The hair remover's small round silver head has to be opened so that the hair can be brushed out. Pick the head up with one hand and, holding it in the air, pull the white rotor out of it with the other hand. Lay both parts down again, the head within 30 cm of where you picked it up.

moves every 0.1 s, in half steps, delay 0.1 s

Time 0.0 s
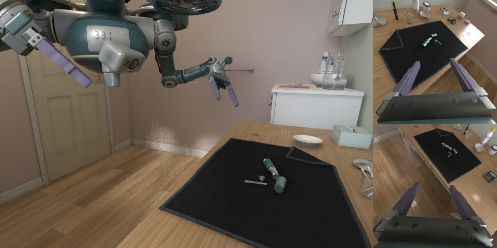C514 R445504360562573528542499409080e367484372 L537525441515560421415466459080e476504503

hold
R500506500 L500506500
R500518500e500518500 L500518500e500518500
R500536500e500536500 L500536500e500536500
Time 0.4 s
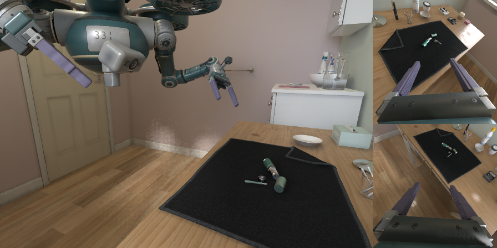C514 R445504360562573528542499409080e367484372 L537525441515560421415466459080e476504503

R500552500e500550500 L500552500e500550500
R500560500e499554503 L500560500e497552497
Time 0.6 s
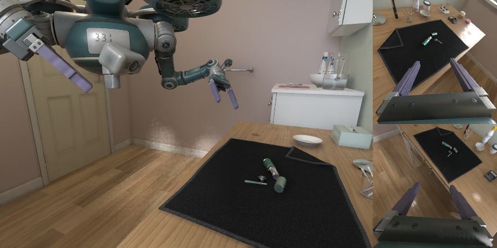C514 R445507360562573528542499409080e367488372 L537528441515560421416466459080e476507503

R500556500e499552503 L500556500e497550499
R500550500e500550500 L500550500e499550498
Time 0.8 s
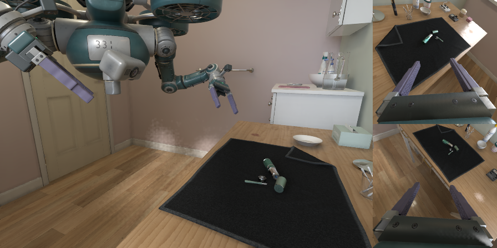C514 R445513360562573528542499409080e367493372 L537534441515560421416466459080e476512503

R500544500e500546500 L500544500e501548502
R500544500e500546500 L500544500e501546502
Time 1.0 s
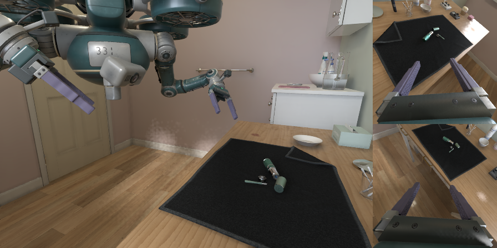C514 R445518360562573528542499409080e367497372 L537539441515560421416466459080e476516503

R500536500e501542497 L500536500e503542503
R500520500e501528497 Le503530503
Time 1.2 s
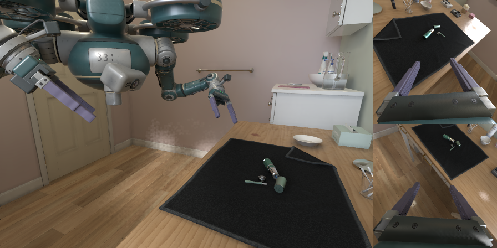C514 R445522360562573528542499409080e367502372 L537543441515559421416466459080e476521503

hold
hold
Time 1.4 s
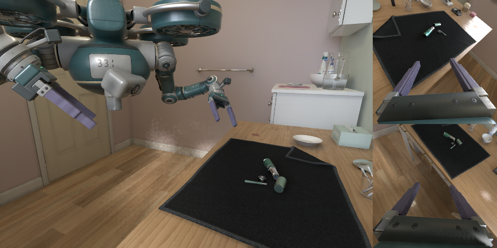C514 R445525360562573528542499409080e367505372 L537545441515559421416466459080e476524503

L500502500
hold
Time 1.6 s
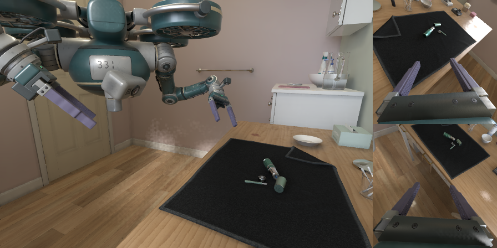C514 R445524360562573528542499409080e367505372 L537545441515560421415466459080e477524504

hold
R514500504502508499460 L504502480499502496460
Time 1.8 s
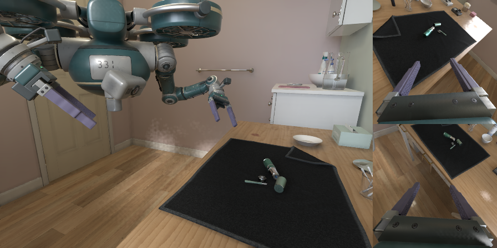C514 R445524360562573528542499409080e367505372 L537545441515560421415466459080e477524503

R529498505506516498460 L509506455499504492460
R549496510507528496460 L514508424500508487460
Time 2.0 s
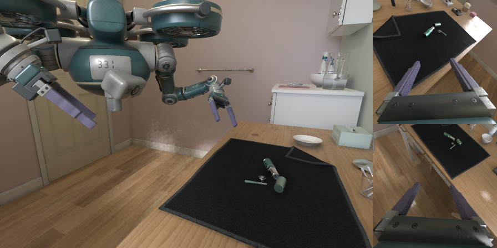C514 R446525360563573528541499409080e367505372 L537545440515559421415466459080e477525503

R562496512509536495460 L518512404501510483460
R569496514511540494460 L520514391500512481463
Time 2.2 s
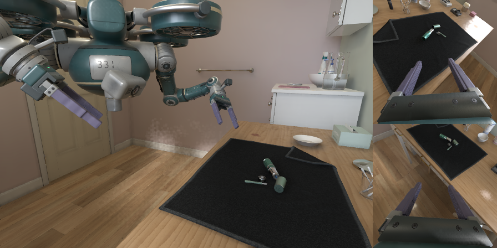C514 R450524361565572524534501406067e368506372 L538546434515559421413470461066e479526501

R571494513513542494460 L521514388500512481500
R569494514513542494464 L521516388500512481500
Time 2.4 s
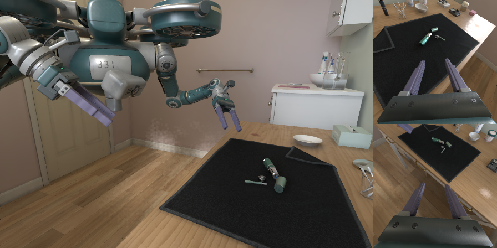C514 R457524363569570518521504402049e370507372 L540548424516558420410475464048e484529498

R569494514513542494500 L522518390500510481500
R569494514513542494500 L522522392500510481500
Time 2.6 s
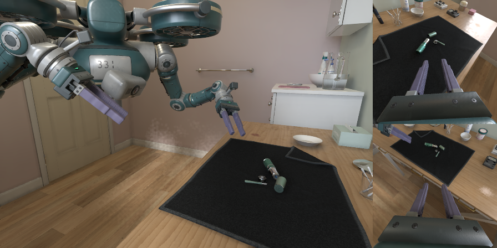C514 R463523364572568511508508401031e373509372 L542549413516557419407481468030e490531493

R571494513513542494500 L522526392500512481500
R569494512511542494500 L521532395500512479500e535518424
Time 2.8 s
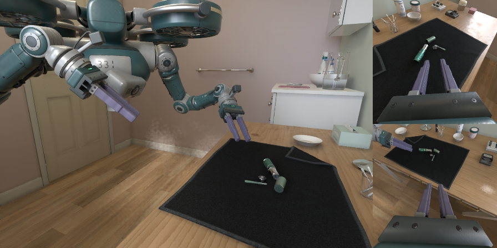C514 R470523365575567504494512401013e377510372 L544551403517556419405486471029e494533487

R567494512511542494500 L520538399500510481500
R565494513511540494500 L516542411500508485500
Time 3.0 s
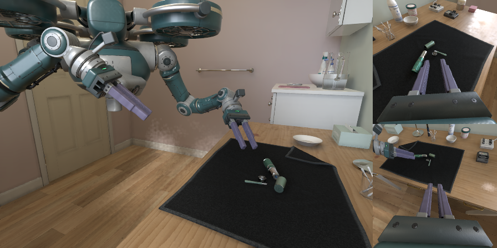C514 R477522366576565496481516403013e383510372 L546554393517555418403493475029e499535480

R562496512511538494500 L515542430501506489500
R549498510509532495500 L511534457
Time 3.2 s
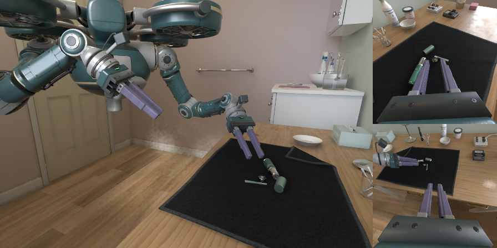C514 R483522367576564488469519407013e389511373 L548557383517554418402498478029e501536473

R533498506507522496500 L506522479
R516498503504512499500 L500512494
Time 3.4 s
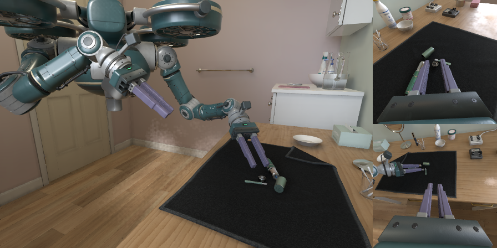C514 R488521368575564482459523412013e395511375 L549561378517554418402500480029e502536469

R504500501
hold
